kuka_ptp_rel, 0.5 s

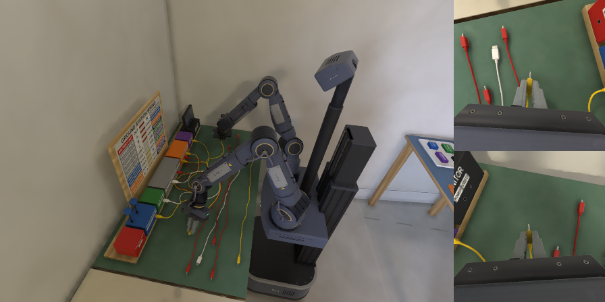R joints -16 31 -21 110 -66 46 117, 474 -347 60, 19 -54 -82, -94 -34 0, 10. L joints -33 34 -44 108 -33 38 90, 468 322 60, 14 40 -91, 94 -33 0, 10. Torso joints 398. Base. Camera 252 860 988, 11 -76 -65, -98 -18 4

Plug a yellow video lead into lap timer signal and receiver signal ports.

R: PTP_REL {A1 -8.09, A2 4.23, A3 8.59, A4 -1.10, A5 -0.34, A6 3.52, A7 0.22}
R: GRIP(0.0)
L: PTP_REL {A1 6.09, A2 -2.58, A3 4.60, A4 -1.53, A5 -2.82, A6 -4.46, A7 -14.28}
L: GRIP(0.0)
